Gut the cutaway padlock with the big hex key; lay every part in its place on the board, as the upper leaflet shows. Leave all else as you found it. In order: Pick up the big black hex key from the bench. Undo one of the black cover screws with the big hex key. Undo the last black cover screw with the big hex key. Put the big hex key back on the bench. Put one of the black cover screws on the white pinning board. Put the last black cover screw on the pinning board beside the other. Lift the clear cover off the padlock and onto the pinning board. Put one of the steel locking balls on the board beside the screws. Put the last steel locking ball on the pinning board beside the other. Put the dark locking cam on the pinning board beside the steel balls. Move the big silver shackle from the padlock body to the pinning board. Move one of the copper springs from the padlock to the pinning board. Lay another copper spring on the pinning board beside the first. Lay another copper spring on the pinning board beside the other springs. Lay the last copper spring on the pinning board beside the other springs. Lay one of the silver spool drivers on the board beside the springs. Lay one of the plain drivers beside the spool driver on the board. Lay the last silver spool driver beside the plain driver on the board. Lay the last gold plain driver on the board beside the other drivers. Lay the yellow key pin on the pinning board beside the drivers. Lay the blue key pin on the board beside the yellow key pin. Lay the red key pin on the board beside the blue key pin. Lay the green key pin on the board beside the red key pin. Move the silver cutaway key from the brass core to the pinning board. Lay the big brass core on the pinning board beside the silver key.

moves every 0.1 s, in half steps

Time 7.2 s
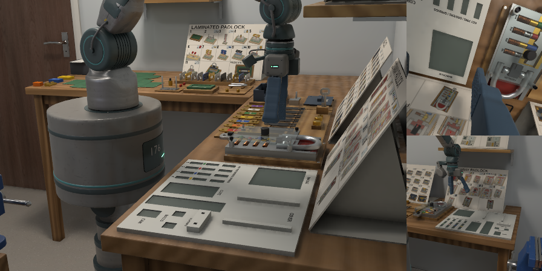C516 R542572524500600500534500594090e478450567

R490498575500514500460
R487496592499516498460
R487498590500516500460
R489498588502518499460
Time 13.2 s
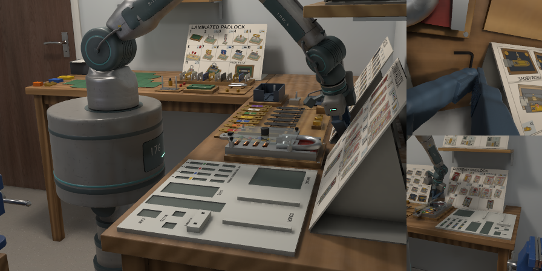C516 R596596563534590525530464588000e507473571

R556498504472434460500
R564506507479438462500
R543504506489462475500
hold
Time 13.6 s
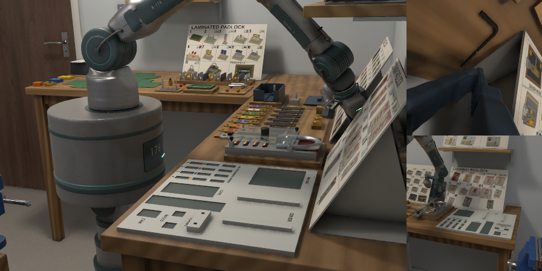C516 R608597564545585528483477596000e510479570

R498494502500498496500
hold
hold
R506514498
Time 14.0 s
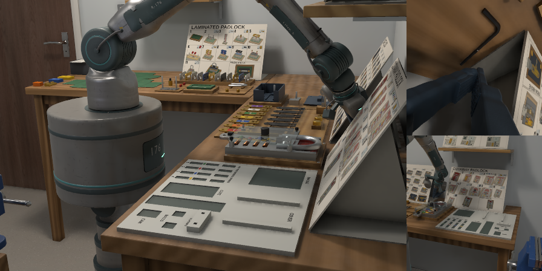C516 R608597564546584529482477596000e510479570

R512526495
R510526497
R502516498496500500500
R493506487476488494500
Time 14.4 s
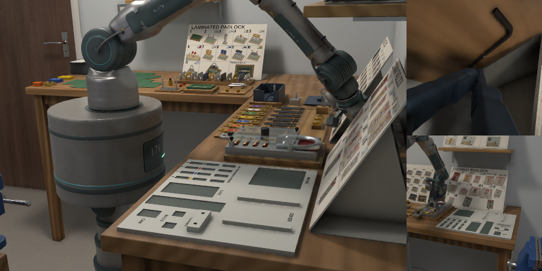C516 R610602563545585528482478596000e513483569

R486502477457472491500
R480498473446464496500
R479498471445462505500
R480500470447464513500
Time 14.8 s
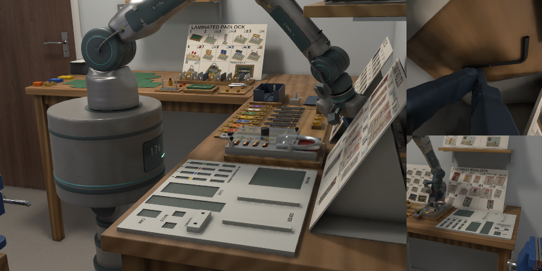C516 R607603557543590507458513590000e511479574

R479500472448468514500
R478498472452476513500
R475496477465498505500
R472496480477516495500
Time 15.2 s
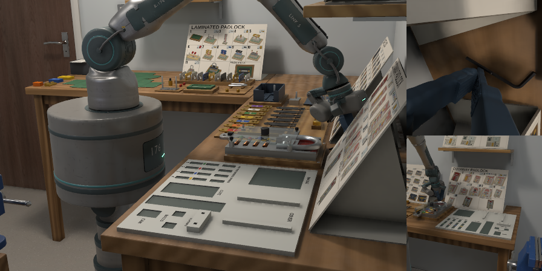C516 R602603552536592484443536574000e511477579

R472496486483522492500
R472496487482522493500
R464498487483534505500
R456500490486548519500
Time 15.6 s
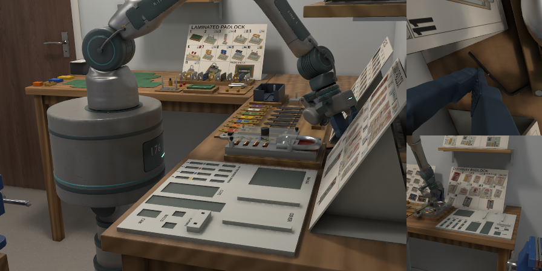C516 R596603549534588466458546578000e511474583

R452500498489556521500
R451500504495556515500
R467486503498538506500
R485476500
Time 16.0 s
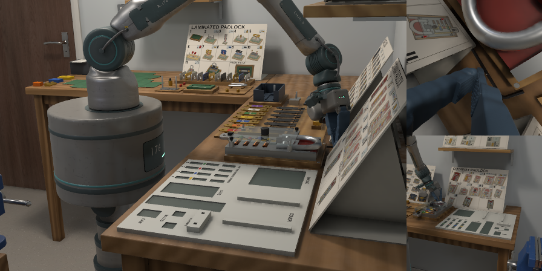C516 R587602549510588454483547587000e513477588

R496480499
hold
R498496500500500502500
hold
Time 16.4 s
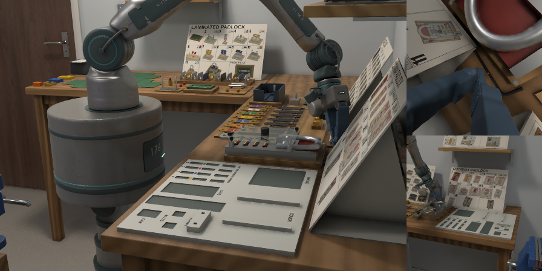C516 R587600549509588454484547587000e513476588

hold
R497496518517476505500
R495492536535452511500
R494488540540444515500
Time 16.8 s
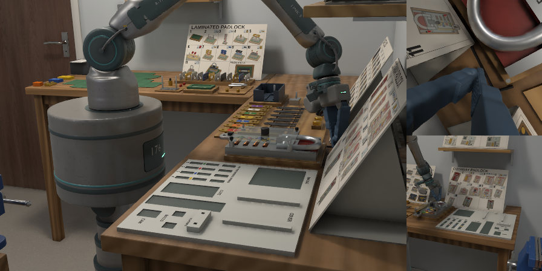C516 R587599553511594467467535588000e510473586

R494490538537446516500
R499494524524464510500
R499494509
hold
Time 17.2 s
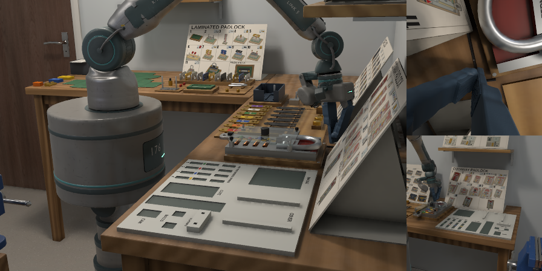C516 R587598558510599486443517580000e508472582

hold
R504512498
R511526495
R508528496
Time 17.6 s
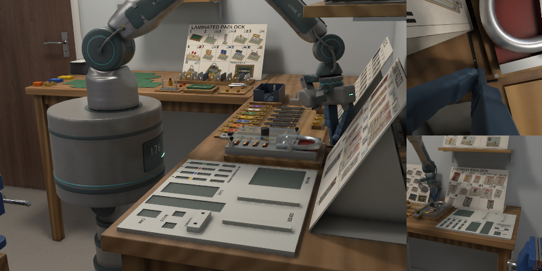C516 R588601557510599486443517580000e510474582

R501516498
hold
R497504500
hold
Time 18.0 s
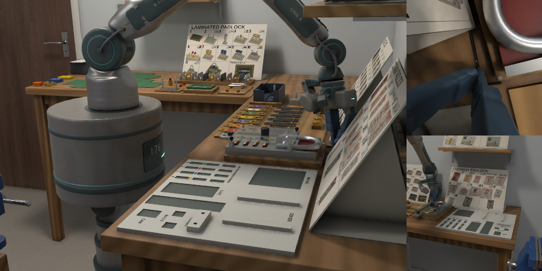C516 R588603557510599486443517580000e511476582

hold
R501504523
R502502541
R500492534
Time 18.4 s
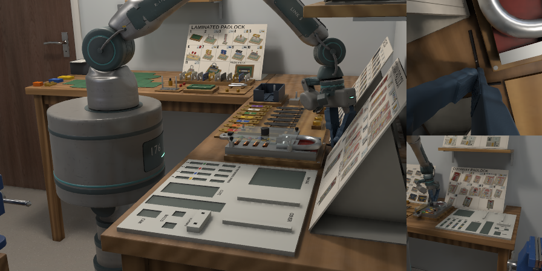C516 R589603562510599486443517580000e512475584

R498480513
R497480500
hold
hold
hold
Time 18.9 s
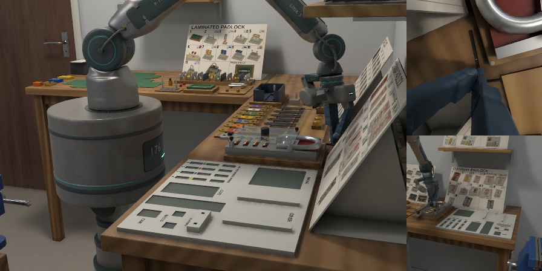C516 R589600563510599486443517580000e511474585

R476462505508500506500
R456426510516502512500
R454418509519510511500
R464434506519524511500
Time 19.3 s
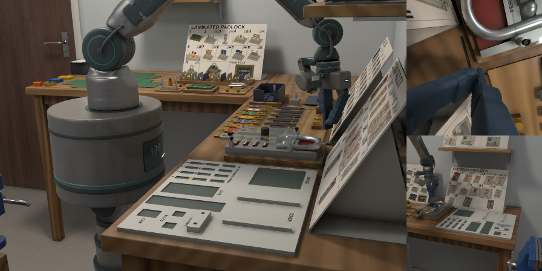C516 R582589564504600495445507583000e504467584

R482462502513552509500
R493486500507576504500
R500500500502588501500
R503500497500590500500
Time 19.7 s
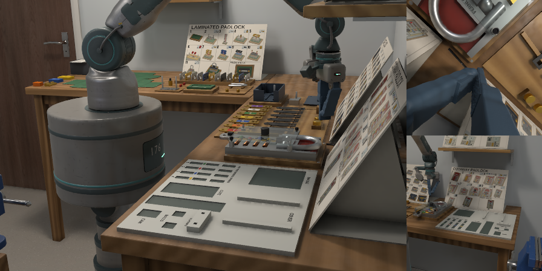C516 R581584565500600500492500600000e503465582

R504500496500590500500
R504502498500588500500
R505504497500588500500
R507506497500590500500
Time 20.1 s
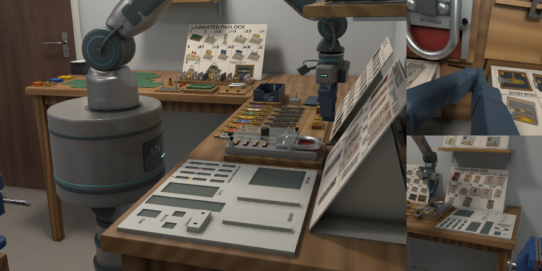C516 R582585564500600500557500582000e504467582

R509506496500590500500
R509508497501588499500
R507508500501588498500
R507508499501588498500
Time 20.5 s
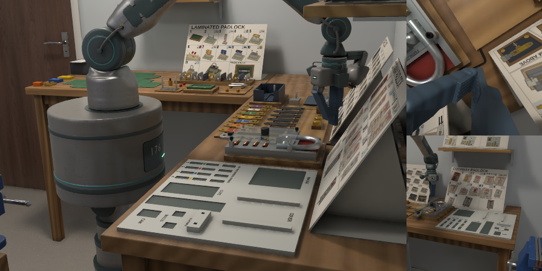C516 R585588563500600500596500529000e506469581

R510514501502580494500
R516526502500568486500
R524552512496542470500
R531568520492514457500
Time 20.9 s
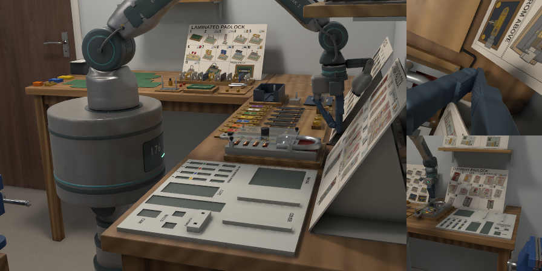C516 R589595564511599498597488480000e508471582

R520546517494500469500
R505512505497498486500
hold
hold
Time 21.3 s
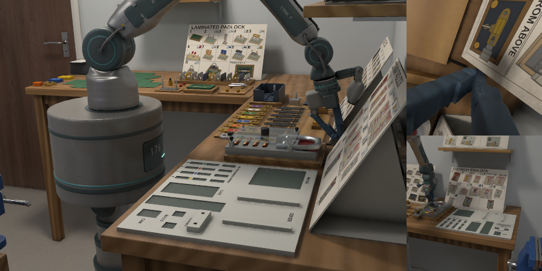C516 R591601566525597495594474480000e508471583

R496510501500500498500
R494522501
R482518504501500506500
R471504506502500512500
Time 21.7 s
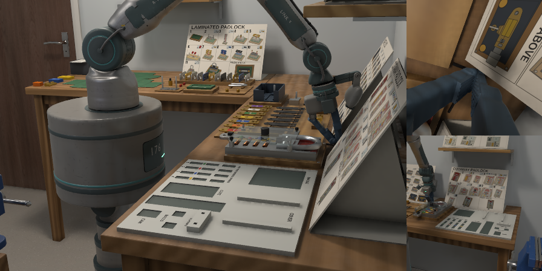C516 R590604566524597495595475480000e509472583

R476498505502500510500
R488498502
hold
hold
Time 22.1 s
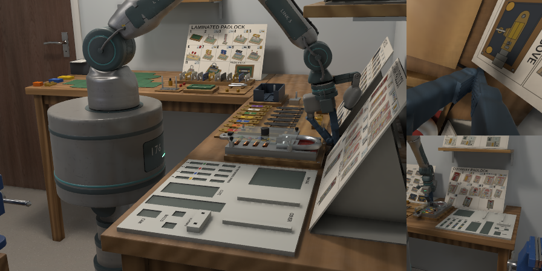C516 R588604567521598496596479480000e509472583

R490494502
R490490502
R488488502502500508500
R488488502502500512500
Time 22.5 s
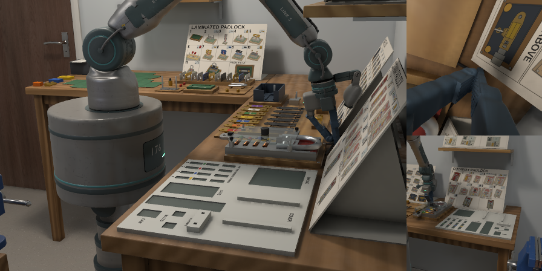C516 R588603567520598496596480479000e508471583

R488492502502498510500
hold
hold
hold
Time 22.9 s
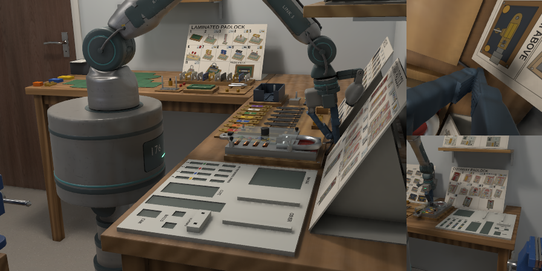C516 R588601567516599496597483480000e508471583

R488498502506500511514
R484492503514500520510
R484494503516500517500
R483498505516498511500
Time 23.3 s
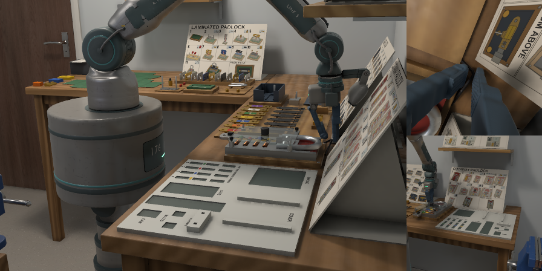C516 R587600567508600504598493479010e509473581

R483506507522498506500
R483512507525498501500
R491512506526498499500
R495506505526500497500
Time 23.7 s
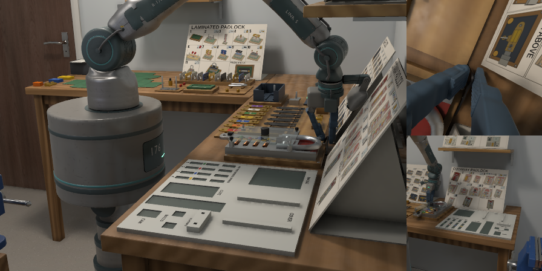C516 R584601568507598521598498480010e510476576

R496504503516500497500
R498498500506500499500
hold
hold
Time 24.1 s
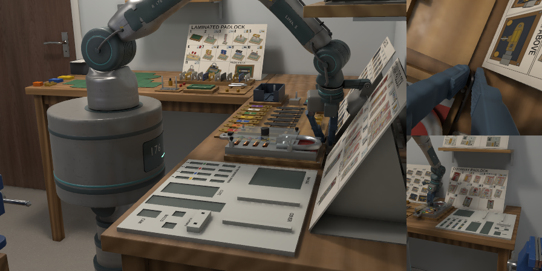C516 R584602569507596528598498479010e510477573

hold
R498498500500500500490
hold
hold
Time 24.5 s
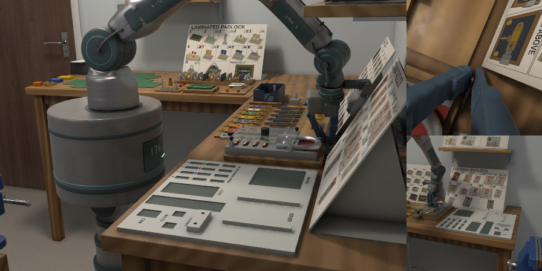C516 R584602569507596528598499479005e510477573

hold
hold
hold
R500484500498500500500
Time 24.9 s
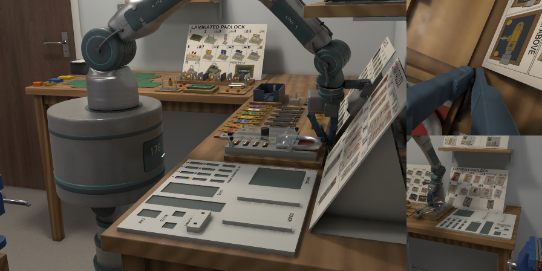C516 R584602569507596528598499479004e510477573

R502468502494500501500
R500452502482500503500
R497444505471500508500
R495440505465500509500
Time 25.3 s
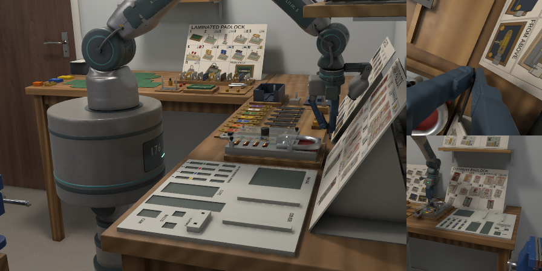C516 R584592569504599513598499480004e507472579

R496444503467500509500
R498464500479500506500
hold
hold
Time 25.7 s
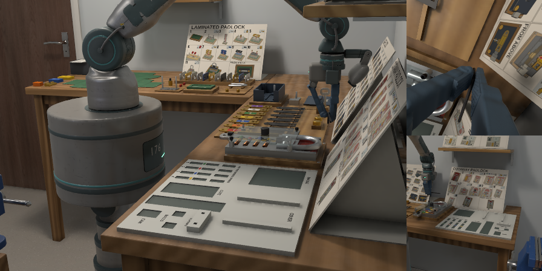C516 R585586569500600500598500480004e506468585

hold
R460486496496480499500
R425476490492458500500
R413476481494450499500
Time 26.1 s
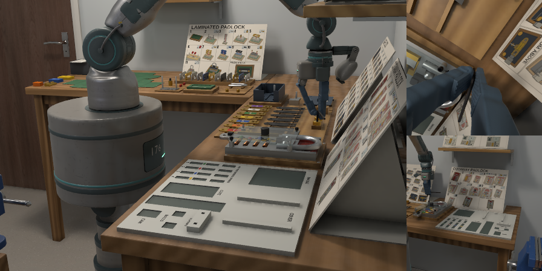C516 R574583568501600497600499500004e500462585

R419490471498452500500
R435504472500466502500
R452508483500482502500
R473506494
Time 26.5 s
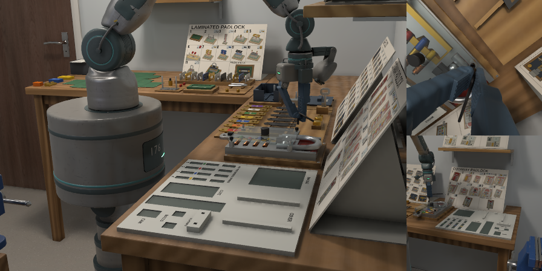C516 R562584563502600497598499522004e492455583

R490500500
hold
hold
R496498501500540500500
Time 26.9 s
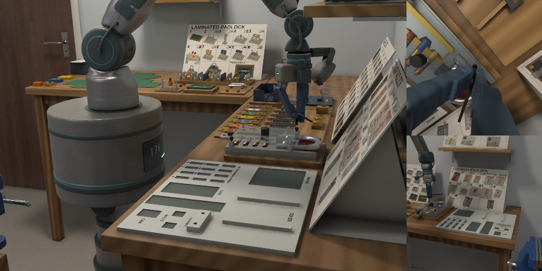C516 R562584563501600497598499518004e492455583

R494500501500582500500
R494500499500598500500
R494500500500600500500
R494498502500600500500
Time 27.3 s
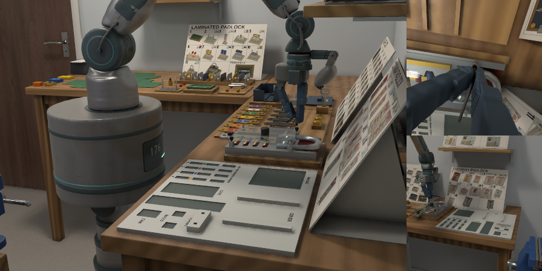C516 R561585563498600497585500447004e493455583

R494498501500592500500
R496500501500556500500
hold
R497498500499502502500
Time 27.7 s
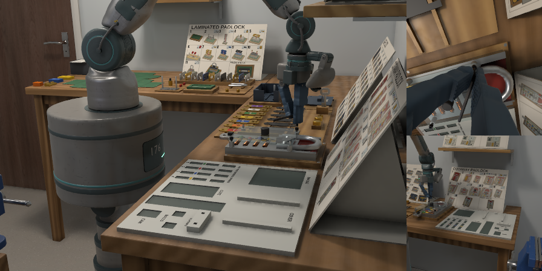C516 R560585564497600497562500421004e493456583

hold
R497498500500500500500
hold
R498500499
R498504499
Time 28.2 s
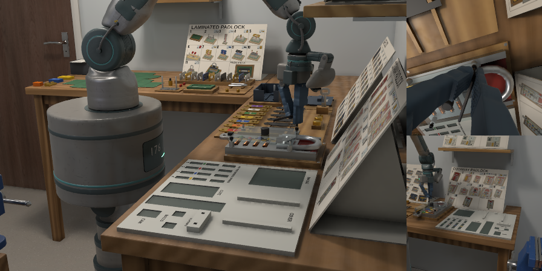C516 R560586563497600497562500421004e493456583

R497508500
R497510500
R497506500
hold
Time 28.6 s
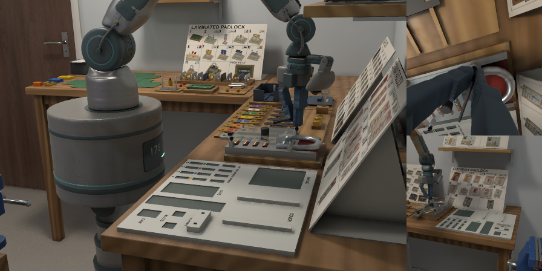C516 R560587563497600497562500421004e494457583

R497502500500502500500
hold
hold
R501500498500452500500
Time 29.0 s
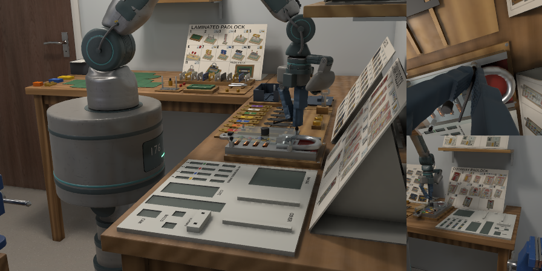C516 R560587563497600497564500424004e494457583

R504500498500406500500
R506500500500390500500
R506500501500390500500
R505500502500388500500
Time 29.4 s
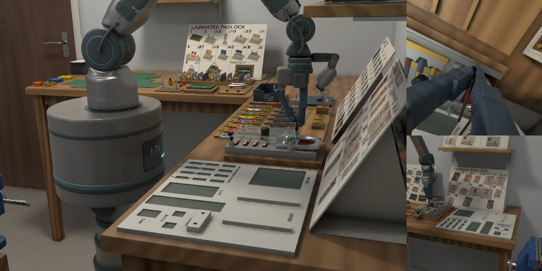C516 R562587563500600496600500495004e494457583

R505500503502388498500
R504500504500388498500
R502500507500388500500
R501500507500388500500
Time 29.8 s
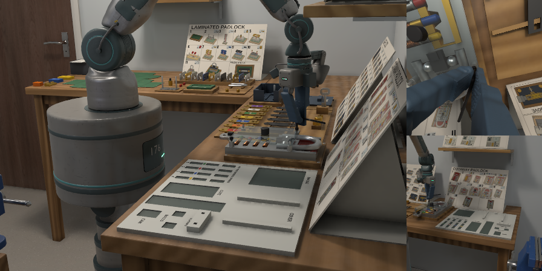C516 R563587564502600498570500571004e494456583

R499500507501390498500
R498500507500390500500
R497500508500388500500
R496500507500388500500
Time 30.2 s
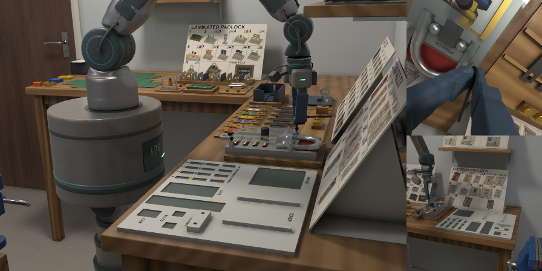C516 R563587566503600501494499600004e493456583

R494500506500388498500
R493500505500388500500
R494500504500388500500
R493500503500390500500
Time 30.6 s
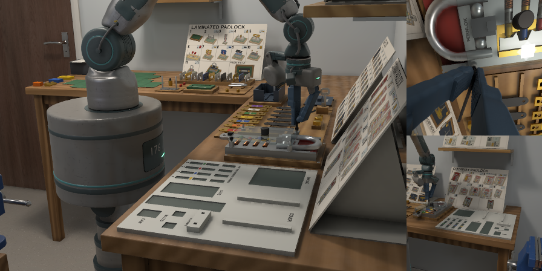C516 R562587567501600504422499562004e493456582

R491500503501390499500
R491500501500388500500
R491500499500388500500
R494500497500390498500
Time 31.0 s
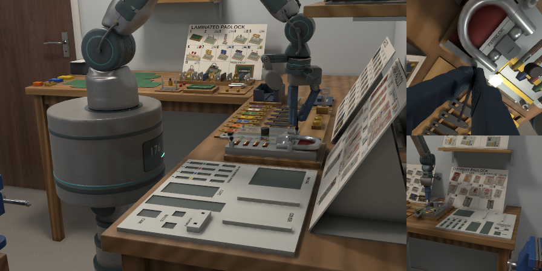C516 R560587566498600504401499483004e494457582

R494500498500390498500
R495500496500388500500
R496500495500396500500
R497500497500436500500
